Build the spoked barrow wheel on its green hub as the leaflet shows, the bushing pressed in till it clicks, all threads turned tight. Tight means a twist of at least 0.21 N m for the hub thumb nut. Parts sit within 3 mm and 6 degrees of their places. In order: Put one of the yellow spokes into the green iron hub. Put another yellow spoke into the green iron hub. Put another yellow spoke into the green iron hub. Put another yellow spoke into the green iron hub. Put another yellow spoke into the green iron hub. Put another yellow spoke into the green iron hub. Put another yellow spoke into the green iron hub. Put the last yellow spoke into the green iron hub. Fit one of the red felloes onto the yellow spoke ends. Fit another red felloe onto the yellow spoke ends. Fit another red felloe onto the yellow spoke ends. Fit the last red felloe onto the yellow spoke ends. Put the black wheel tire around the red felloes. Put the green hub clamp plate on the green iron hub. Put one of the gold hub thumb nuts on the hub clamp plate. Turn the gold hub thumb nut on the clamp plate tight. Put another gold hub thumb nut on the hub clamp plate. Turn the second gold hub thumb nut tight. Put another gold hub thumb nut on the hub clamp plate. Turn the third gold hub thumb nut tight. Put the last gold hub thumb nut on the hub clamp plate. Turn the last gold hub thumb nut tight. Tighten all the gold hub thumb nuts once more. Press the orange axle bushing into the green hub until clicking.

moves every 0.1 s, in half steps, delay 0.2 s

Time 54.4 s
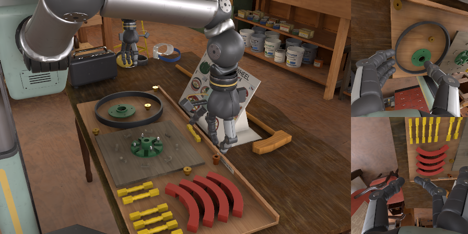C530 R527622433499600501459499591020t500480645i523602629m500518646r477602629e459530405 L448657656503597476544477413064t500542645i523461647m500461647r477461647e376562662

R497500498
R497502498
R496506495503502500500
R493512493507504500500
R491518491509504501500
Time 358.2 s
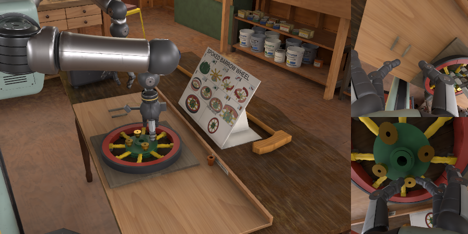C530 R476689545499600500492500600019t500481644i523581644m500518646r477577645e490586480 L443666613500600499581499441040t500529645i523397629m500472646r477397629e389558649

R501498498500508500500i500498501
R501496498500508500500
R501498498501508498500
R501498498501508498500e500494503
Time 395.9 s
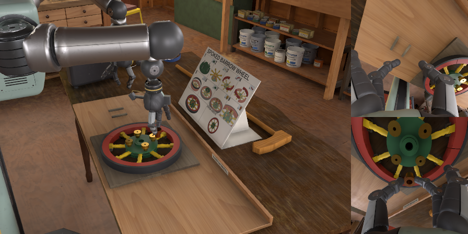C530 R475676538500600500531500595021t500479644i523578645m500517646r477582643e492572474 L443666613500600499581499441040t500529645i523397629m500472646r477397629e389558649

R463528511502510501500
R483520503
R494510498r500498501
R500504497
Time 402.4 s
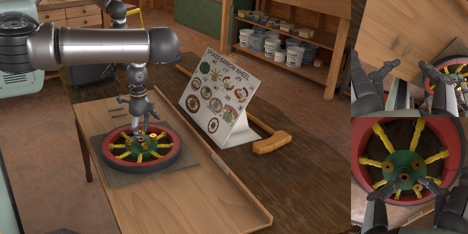C530 R466685543500600500538500592034t500473646i523602629m500525647r477601631e490580481 L443666613500600499581499441040t500529645i523397629m500472646r477397629e389557649

R498518499
R498516499
R500510497
R500504497
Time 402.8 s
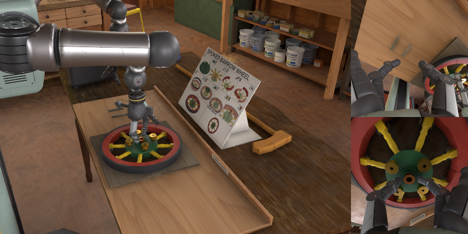C530 R465688541500600500538500592034t500473645i523602629m500525647r477601631e490583481 L444666613500600499581499441040t500529645i523397629m500472646r477397629e389557649

hold
Rm500501501
hold
Rm500501501
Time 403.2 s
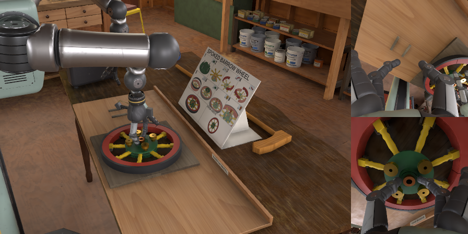C530 R465689541500600500538500592034t500473645i523602629m500525646r477601631e490583481 L443666613500600499581499441040t500529645i523397629m500472646r477397629e389557649

Rt500503500m500500501r500502498
Rt500506500m500496501
hold
Rt500506499m500495500
Rt500501500m500494500
R500504497t500501499
Rm500495500
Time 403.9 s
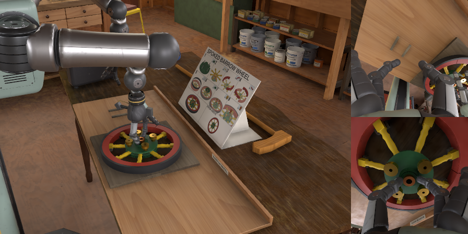C530 R465689541500600500538499592028t500476646i523602629m500522647r477600631e490583481 L443666613500600499581499441040t500529645i523397629m500472646r477397629e389557649

Rm500495500
Rm500495500
Rm500495500
Rm500499500
Rt500505498i500499501m500494498r500501499
Rt500509497i500497503m500489496r500498501
Rt500510497i500494505m500487495r500495504
Ri500494505r500494505
Ri500494505r500495504
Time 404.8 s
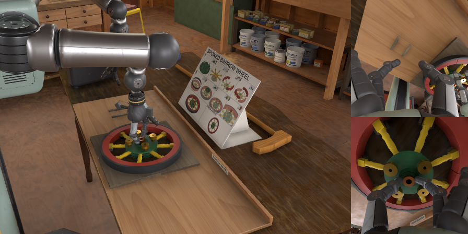C530 R465689542500600500538500592026t500476645i523601630m500519646r477597634e490583481 L443666613500600499581499441040t500529645i523397629m500472646r477397629e389557649

Ri500494505r500497502
Ri500493505r500497502
R498500496
Ri500493504r500497502
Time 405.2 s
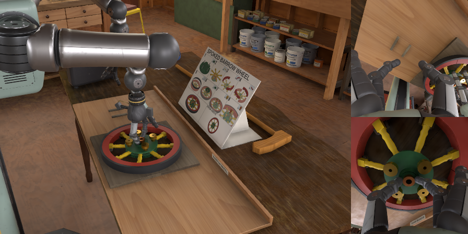C530 R465689542500600500538500592026t500476645i523594636m500519646r477591639e490583481 L443666613500600499581499441040t500529645i523397629m500472646r477397629e389557649

R500498497i500493504
R500496497i500493504
Ri500493504
R500494497i500494503
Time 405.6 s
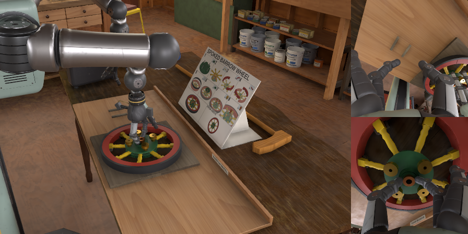C530 R465689542500600500538500592026t500476645i523586641m500519646r477588641e490583481 L444666613500600499581499441040t500529645i523397629m500472646r477397629e389557649

hold
hold
Ri500498501m500489496
hold
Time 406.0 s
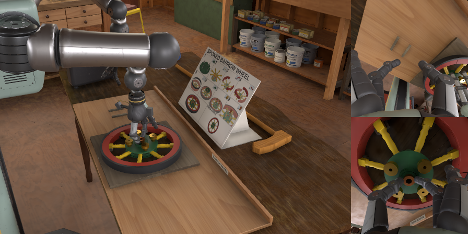C530 R465689541500600500538500592021t500478645i523579645m500517646r477587641e490583481 L443666613500600499581499441040t500529645i523397629m500472646r477397629e389557649

hold
R498496496t500504499m500494498
R498494496t500501500i500501499m500499500
R500492497t500499500m500501500
R500492497
R498488496t500498500i500501500m500501500
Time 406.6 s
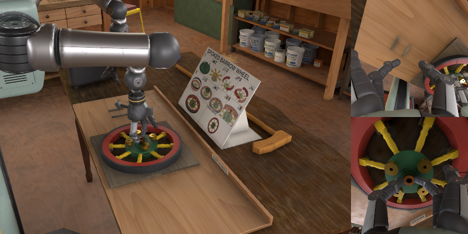C530 R465688541500600500538500592022t500478645i523578645m500518646r477587641e490582481 L444666613500600499581499441040t500529645i523397629m500472646r477397629e389557649

R497482498t500495500i500509496m500505500r500506496
R498476499t500492500i500513493m500509500r500508494
R498470499t500489500i500514492m500512500
R500462497t500488500i500513491m500513500r500504497
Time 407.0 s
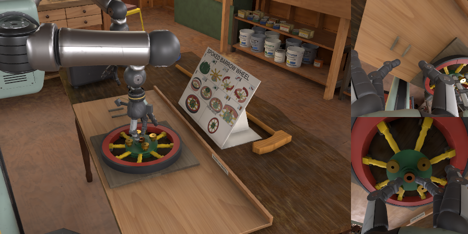C530 R465684541500600500538500592030t500474645i523586641m500522646r477592638e490580481 L444666613500600499581499441040t500529645i523397629m500472646r477397629e389557649

R500454493t500487500i500511492m500513500r500510492e503464495
R506440475t500487500i500505495m500513500r500511491e503432482
R514430453i500506494m500510500r500508493e505426455
R526438422i500504496e507446414
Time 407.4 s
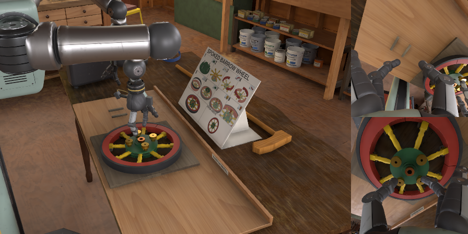C530 R466674539500600500538500592058t500461645i523598633m500537646r477599633e491571478 L443666613500600499581499441040t500529645i523397629m500472646r477397629e389558649

R534454397i500504496r500502498e503466389
R538468380r500503497e495478372
R541478377e484488366
R543484374e472494363
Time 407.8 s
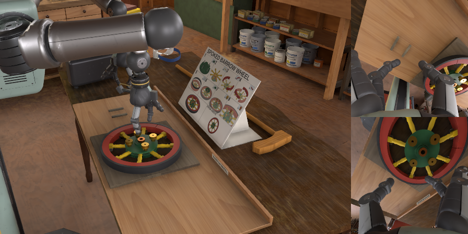C530 R473663520500600501538499592069t500456645i523597634m500542646r477600632e491561455 L444665612500600499581499441040t500529645i523397629m500472646r477397629e389557649

R541484377499500502500e462498367
R537488389i500504497e457502381
R532494403
R524502429
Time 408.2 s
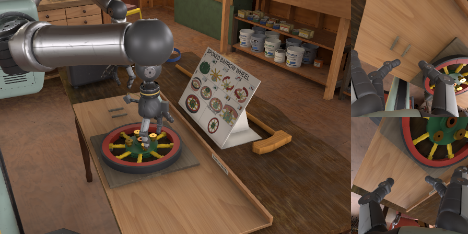C530 R483660493500600501538499592069t500455645i523597634m500542646r477600631e484561425 L444665612500600499581499441040t500529645i523397629m500472646r477397629e389557649

R514506456i500504496
R507506480
Ri500504497
R497500500
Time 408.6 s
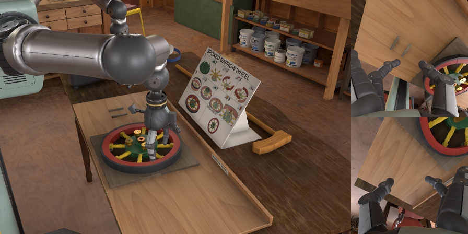C530 R487661482500600501538499592069t500455645i523599632m500542646r477600631e478563415 L444665612500600499581499441040t500529645i523397629m500472646r477397629e389557649

hold
Ri500501499
hold
hold
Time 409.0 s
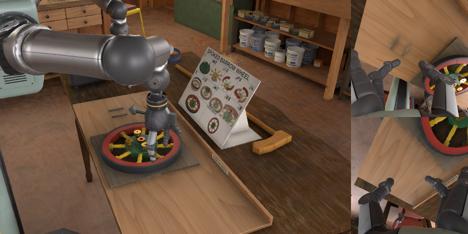C530 R487662482500600500538500592069t500455645i523603629m500542646r477600631e478563415 L444666612500600499581499441040t500529645i523397629m500472646r477397629e389557649

hold
hold
hold
hold
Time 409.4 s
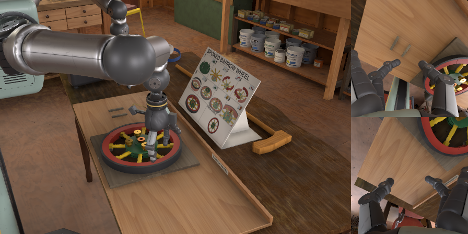C530 R487662482500600500538500592069t500455645i523602629m500542646r477600631e478563415 L444666612500600499581499441040t500529645i523397629m500472646r477397629e389557649

hold
hold
hold
hold
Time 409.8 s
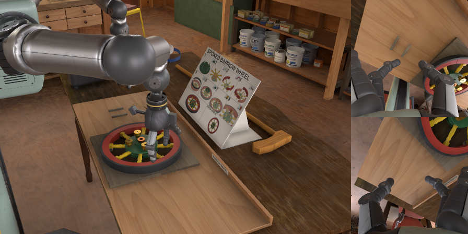C530 R487662482500600500538500592069t500455645i523602629m500542646r477600631e478563415 L444666612500600499581499441040t500529645i523397629m500472646r477397629e389557649

done
